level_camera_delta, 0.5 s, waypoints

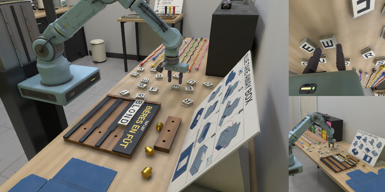R 111 428 905, 0 100 0, -88 0 47, 42. Base. Camera 473, -2 49 87, 100 4 0

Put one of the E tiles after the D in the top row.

R504523498500500500500 B500500500
